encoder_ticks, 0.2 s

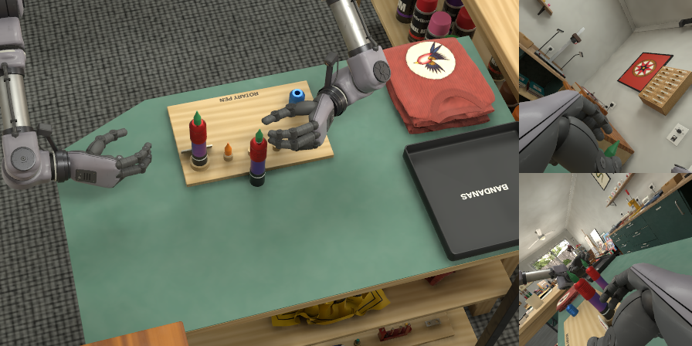R joints -2 4 67 85 -87 -33, 268 -53 914, -59 78 -23, 80 60 0, 48, tips 15 15 124, 23 79 125, 5 78 125, -11 40 66, -27 38 59. L joints -5 23 58 136 -77 -50, 341 210 974, -1 -100 -4, -97 2 -24, 32, tips 16 -24 124, 23 -71 125, 5 -70 125, -11 -40 64, -27 -38 57. Torso joints 679. Base. Camera 1286 -96 2321, -53 16 -83, 25 97 3
2029,2097,2808,3010,1061,1677,48,15,15,124,23,79,125,5,78,125,-11,40,66,-27,38,59,1990,2314,2713,3593,1175,1484,32,16,-24,124,23,-71,125,5,-70,125,-11,-40,64,-27,-38,57,679,0,0,2048

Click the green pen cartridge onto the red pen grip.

2029,2097,2808,3010,1061,1677,48,15,14,124,24,79,125,5,78,125,-12,41,65,-27,38,59,1975,2339,2771,3564,1197,1513,26,15,-29,124,23,-69,125,5,-69,125,-11,-40,65,-27,-38,59,679,0,0,2048
